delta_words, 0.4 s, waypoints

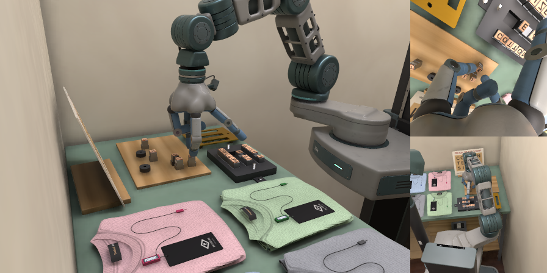R -25 292 661, 0 100 0, 21 0 -98, 21, tips 0 -20 157, 126 0 136, 0 20 157, 23 0 98. Base. Camera 353, 1 37 93, 100 -2 0

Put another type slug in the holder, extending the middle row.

R left 1 down 20 near 2 ccw 2 open 1t500500501i500500500m500500500r500500500 B500500500
